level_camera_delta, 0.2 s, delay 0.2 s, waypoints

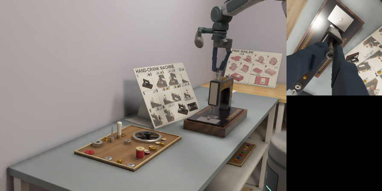R 352 234 1616, -1 100 0, -99 -1 17, 14. Base. Camera 521, 1 23 97, 100 -5 0

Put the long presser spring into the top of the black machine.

R501514500499500499498 B501500500
